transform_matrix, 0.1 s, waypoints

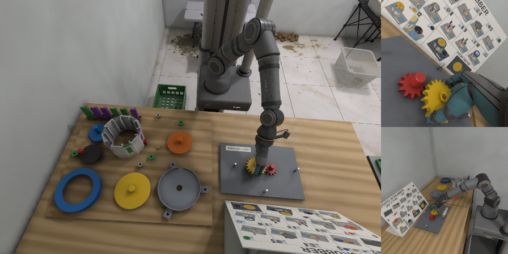R 537 162 883, 2 0 -100, 98 -20 2, 64, tips 13 1 105, 17 76 106, 4 78 105. Base. Camera 830 -87 1621, -53 -4 -85, -8 100 0
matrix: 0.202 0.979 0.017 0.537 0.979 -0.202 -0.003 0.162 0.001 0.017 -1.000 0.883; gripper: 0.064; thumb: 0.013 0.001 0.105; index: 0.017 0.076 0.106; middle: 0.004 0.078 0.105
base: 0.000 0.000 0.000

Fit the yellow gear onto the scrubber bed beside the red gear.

matrix: 0.189 0.982 0.017 0.536 0.982 -0.189 -0.002 0.162 0.001 0.017 -1.000 0.874; gripper: 0.049; thumb: 0.014 0.026 0.104; index: 0.017 0.062 0.106; middle: 0.004 0.069 0.105
